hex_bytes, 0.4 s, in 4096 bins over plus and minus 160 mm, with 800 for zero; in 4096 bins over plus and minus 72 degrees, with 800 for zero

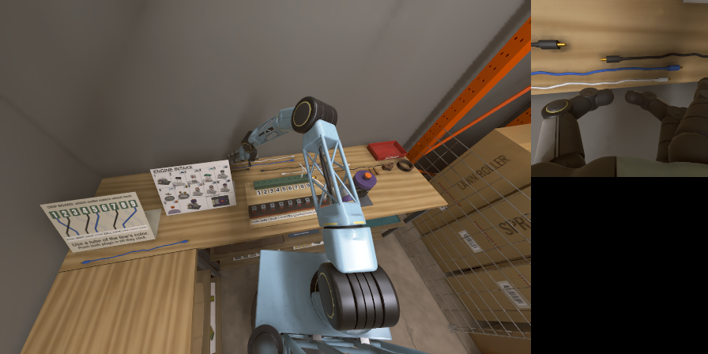R -136 923 841, -20 93 32, -98 -15 -16, 17, tips 0 -21 158, 30 125 157, 0 19 161, -30 119 162. Base. Head 3 53. Camera 1004, 0 80 60, 100 0 0

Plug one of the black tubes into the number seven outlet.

8167F7835800800800E32800800800800800800800800800800800800800800800800800
